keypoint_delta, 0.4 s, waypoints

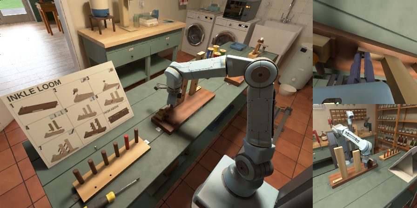R 111 547 649, 4 100 2, 21 -3 98, 9. Camera 601, 3 65 76, 100 -5 0

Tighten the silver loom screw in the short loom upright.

R499500500497501486505499515
